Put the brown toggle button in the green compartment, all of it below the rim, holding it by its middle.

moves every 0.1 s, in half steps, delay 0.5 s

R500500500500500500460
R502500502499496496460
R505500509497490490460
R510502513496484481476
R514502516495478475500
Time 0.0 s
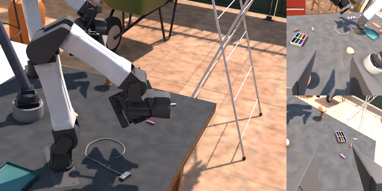C528 R497666574505543590589457516075 L466667647530535411406493466075

R516502520493474471500
R517504522491472471500
R519506523491472471500
R519506523494470469500
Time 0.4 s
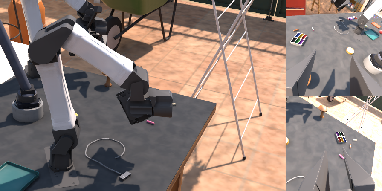C528 R498666576503544590585452521026 L466667647530535411406493466075

R519506523494472469500
R519508525493472471500
R519508525491472471500
R521508525491472471500
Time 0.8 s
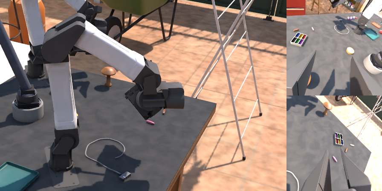C528 R502667580496548587569438537026 L466667647530535411406493466075

R521508525491472471500
R521510525493472471500
R521512525494472469500
R521514525494472469500
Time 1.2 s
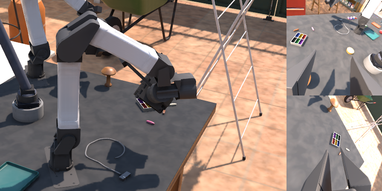C528 R505668584490553584548428551026 L466667647530535411406493466075

R521514525491472471500
R521516525491472471500
R523516525493472471500
R523516527493472471500
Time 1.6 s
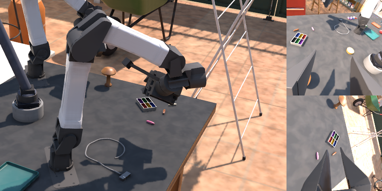C528 R510670589486560579522424561026 L466667647530535411406493466075

R523516525491472471500
R523518523492472469500
R523520523494472469500
R521520523493472471500
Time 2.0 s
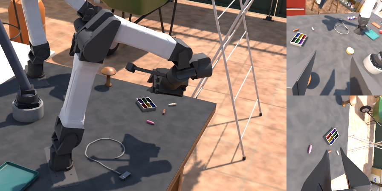C528 R514673594484566573496425566026 L466667647530535411406493466075

R519520523493472471500
R519520523492472469500
R519520523492472469500
R522520521493472471500
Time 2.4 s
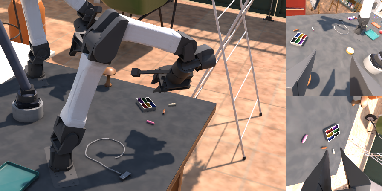C528 R518676599485573567469432566026 L466667647530535411406493466075

R520520519493472471500
R518522518494472469500
R516524516494472469500
R514526514494472469500
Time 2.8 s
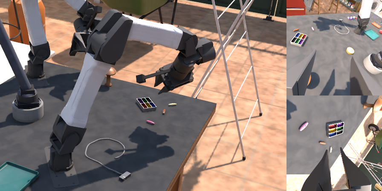C528 R522680603489578561445444562026 L466667647530535411406493466075

R512526514494472469500
R513526512492472469500
R513524512491472471500
R513524512493472471500
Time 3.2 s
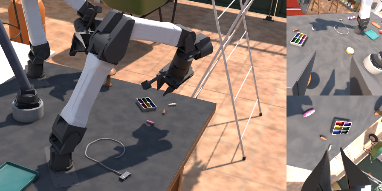C528 R525684606493583556425459552026 L466667647530535411406493466075

R511524509493474471500
R509524505493476473500
R506520503495480477500
R501516504496482481500
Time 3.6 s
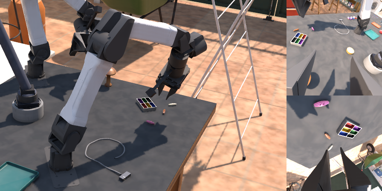C528 R528688609500586551410478538026 L466667647530535411406493466075

R502510502498488486500
R502506502
hold
hold
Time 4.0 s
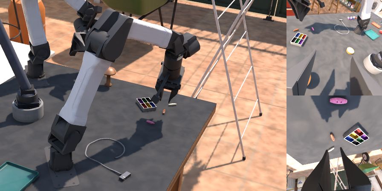C528 R529693610507587548403495523026 L466667647530535411406493466075

R502500502
R501514510
R501532522500500498500
R503546529
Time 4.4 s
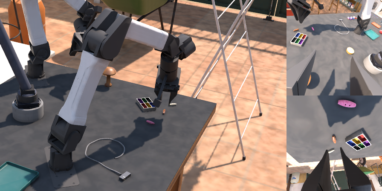C528 R529695610510587547402501518026 L466667647530535411406493466075

R503548527500502498500
R504538519
R503526512
R501514506
hold
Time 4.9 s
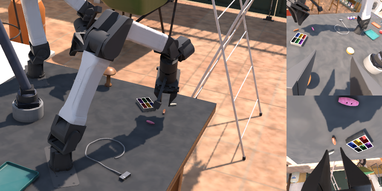C528 R530699614510587548402502518026 L466667647530535411406493466075

hold
hold
R500502500
R500504500
